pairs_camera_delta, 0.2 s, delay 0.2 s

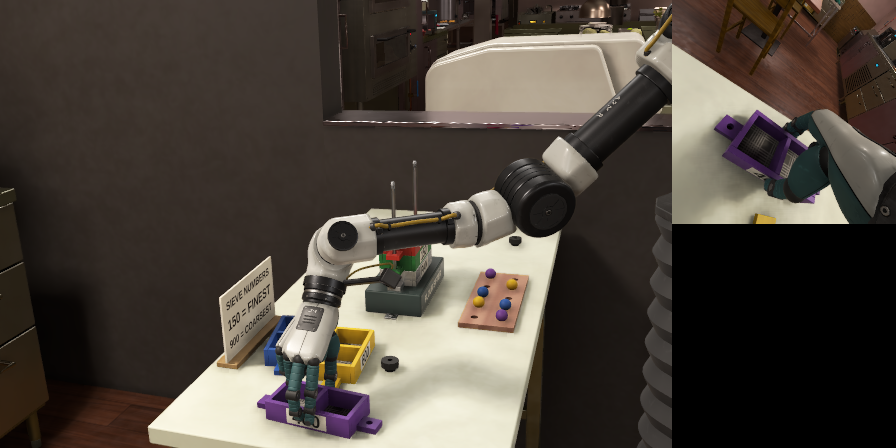R -26 258 1121, 5 95 30, -41 29 -86, 67, tips 16 11 125, 23 95 127, 6 93 125, -10 41 63, -21 39 57. Base. Camera 1375, -5 -95 -31

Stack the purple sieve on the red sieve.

position x=-1 y=-9 z=-2 rotation rx=+0.1 ry=+0.5 rz=+0.0 grip=-15 thumb thumb_x=+1 thumb_y=+31 thumb_z=-6 index index_x=+0 index_y=-10 index_z=+1 middle middle_x=+0 middle_y=-21 middle_z=-3 ring ring_x=+0 ring_y=+0 ring_z=-4 little little_x=+0 little_y=+1 little_z=-4 | base forward=+0 left=+0 turn_left=+0.0
